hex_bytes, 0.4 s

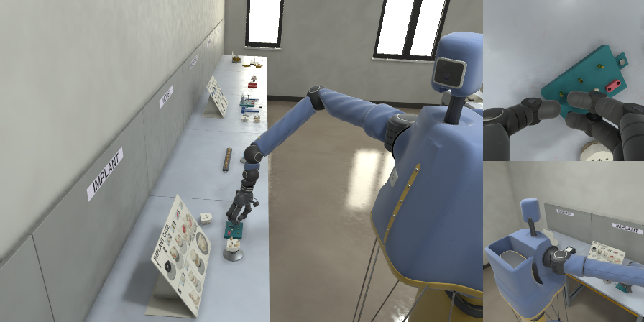R 22 1107 1547, -21 98 -4, -65 -17 -74, 6, tips 0 -15 158, 15 14 160, -15 13 160. Base. Camera 1139, 2 45 89, 100 -4 0

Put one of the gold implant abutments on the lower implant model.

8167E78D17ED819806F60800800800800800800800800800800800800
